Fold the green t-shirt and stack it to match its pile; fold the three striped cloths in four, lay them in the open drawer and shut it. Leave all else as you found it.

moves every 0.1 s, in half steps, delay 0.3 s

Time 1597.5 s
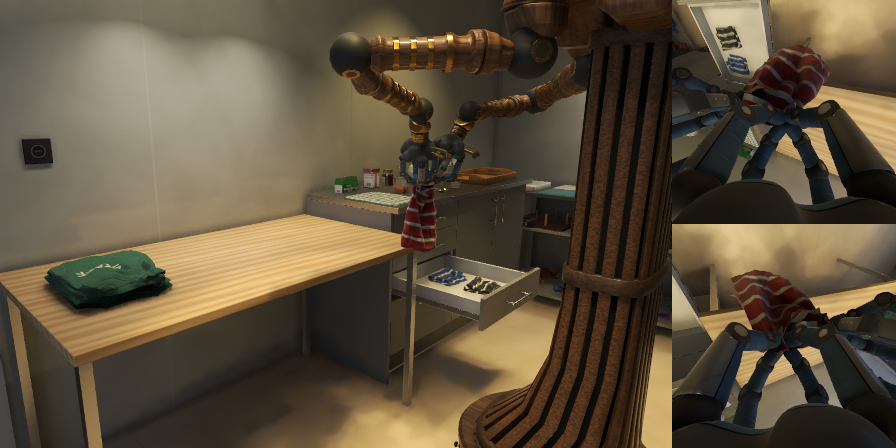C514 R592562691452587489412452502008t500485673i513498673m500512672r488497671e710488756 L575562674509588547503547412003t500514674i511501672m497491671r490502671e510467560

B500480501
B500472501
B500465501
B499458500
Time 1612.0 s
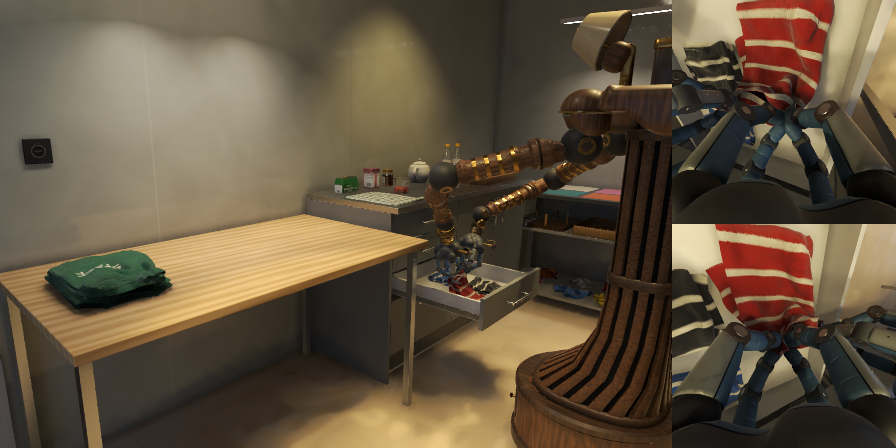C514 R652682784466588467406466504008t500485673i513498673m500512672r488497671e770579825 L634682769522594526504525403002t500513674i511501672m497491672r490502672e597556667

R487512511505504511500 L484508516506498509500
R493506507 L491504509505498506500
hold
hold
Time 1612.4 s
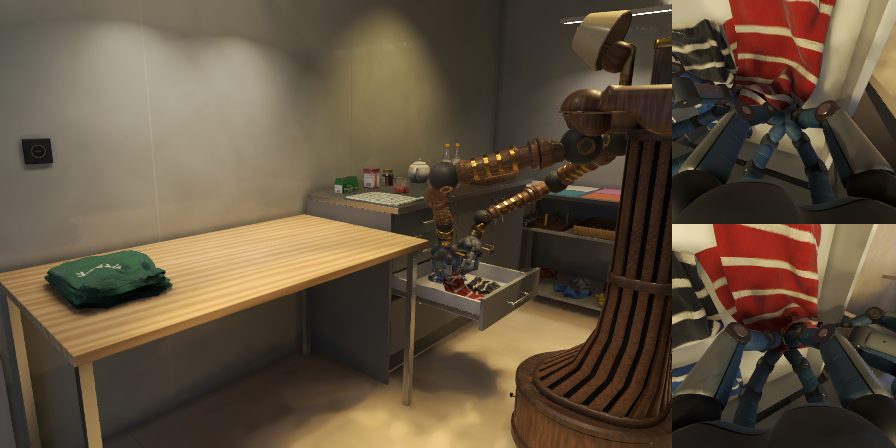C514 R648685787459587472409458505008t500485673i513498673m500512672r488497671e772582823 L629685773515594529504529404002t500513674i511501672m497491672r490502672e598557670

hold
hold
R494500505e486496500 L494502505
R486504512e480498498 L488504514499500502500
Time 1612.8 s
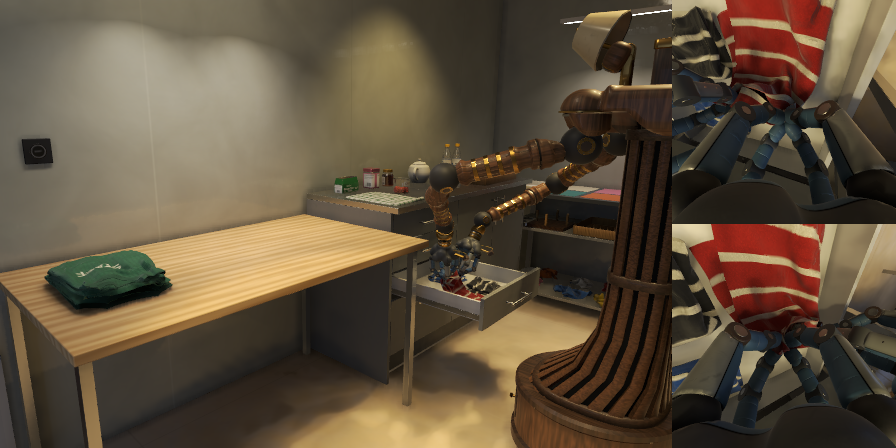C514 R646687789456586473411455505008t500485673i513498673m500512672r488497671e772584823 L627686775512594532503532405002t500513674i511501672m497491672r490502672e598558670

R482504514499500502500e479502495 L485504514
R482504514 L486504512499500502500
R484502516 L486504512
R485504514500500503500 L488504514
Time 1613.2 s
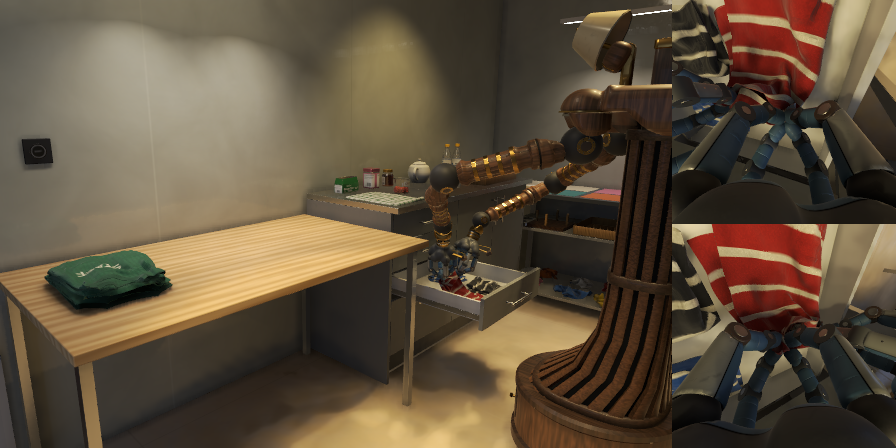C514 R644688791456585473411455505008t500485673i513498673m500512672r488497671e770583823 L626686777511594531503531405002t500513674i511501672m497491672r490502672e599558672

R484504516 L485504514500498503500
R484504516499500502500 L486504512
R485504514 L486504512499500502500
R485504514 L486506512e509506521
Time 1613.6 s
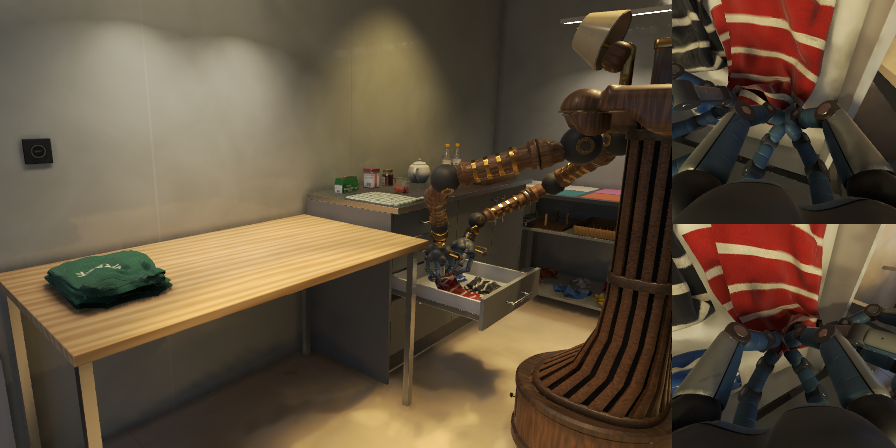C514 R641689794455585473411454506008t500485673i513498673m500512672r488497671e767584821 L622688779511595531503530405002t500513674i511501672m497491672r490502672e600559674

R484502516499500502500 L486504512499500502500
R485504514 L487504511
R498504503 L500504500
R509502491500500500500e496500499 L510504490500500500500
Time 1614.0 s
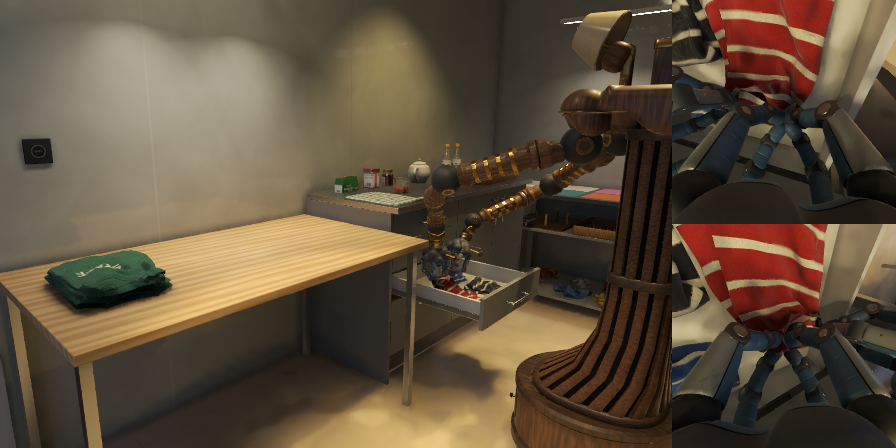C514 R636690798454584472412454506008t500485673i513498673m500512672r488497671e764585820 L619689783510595530503529404002t500513674i511501672m497491672r490502672e602560678

R513502485498500499500 L513502485498500499500
R513504485498498499500 L514504483
R515506486498498499500 L516506484498500499500
R514504488497498498500 L516504484497500498500
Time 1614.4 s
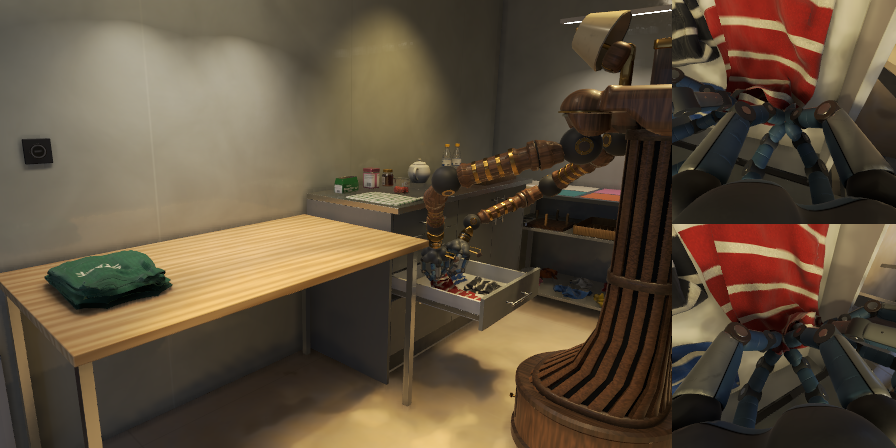C514 R636691799454584471412454506008t500485673i513498673m500512672r488497671e763586819 L619691783510595529503529404002t500513674i511501672m497491672r490502672e602561679

R513504489495498497500 L516504484495500497500
R511504488493498495500 L515504486493502495500
R511504488493498495500 L514504488492502494500
R511504488495496494500 L514506488492500494500
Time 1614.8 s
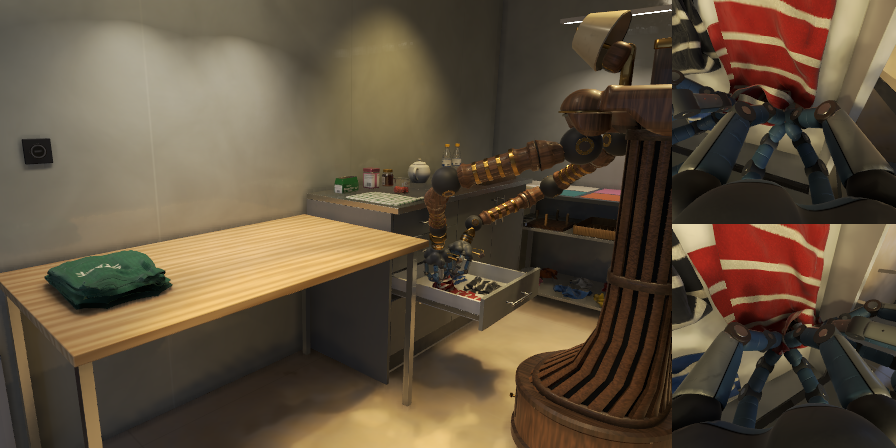C514 R639693795456584468411455506008t500485673i513498673m500512672r488497671e764587819 L622692779512596527503526404002t500513674i511501672m497491672r490502672e602562677

R510504490493498495500 L514506488493500495500
R510504490493498495500 L514506488493502495500e507508510
R511504491492498494500 L514504488493502495500e507508510
R510504490492496494500 L512504486492502494500e508512506
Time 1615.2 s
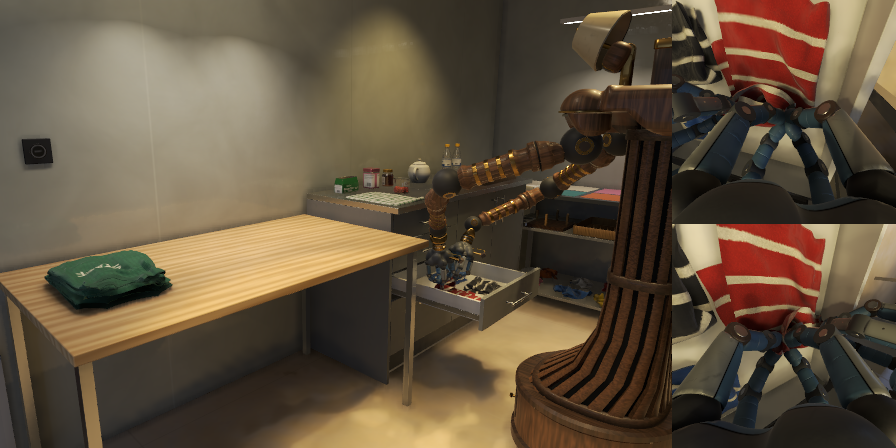C514 R642694793460584463409459506008t500485673i513498673m500512672r488497671e764588818 L625694776516596521503521402002t500513674i511501672m497491672r490502672e603564678

R510506490493496495500 L513506485492500494500e508514506
R511506488493498495500 L514506488493500495500e509516509
R511504488493498495500 L514504488493502495500e509514509
R510504490493498495500 L513504489493502495500e509512509
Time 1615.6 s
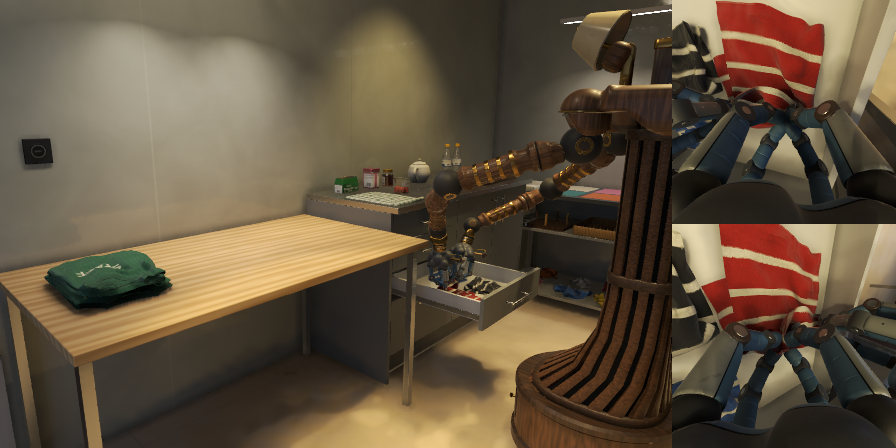C514 R644695791464583458407464507008t500485673i513498673m500512672r488497671e763590817 L628695773520597515503515401002t500513674i511501672m497491672r490502672e604565679

R506502495 L507502493495500497500e507510507
Le505508503
L501498498
hold
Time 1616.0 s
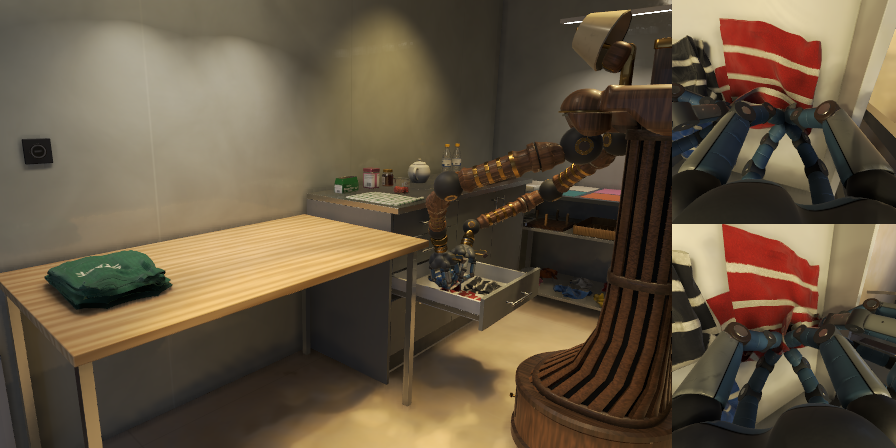C514 R646697789467582453406467507008t500485673i513498673m500512672r488497671e762591816 L631696771523597511503510401002t500513674i511501672m497491672r490502672e605566680

R501494498 L502496497
R505476496504500498500 L505478496506500499500
R506458495508500499500e504464525 L505458496508500499500
R509450494510500500500e506458529 L505450493508498499500
R510450493508500499500e507460525 L507452493508498499500
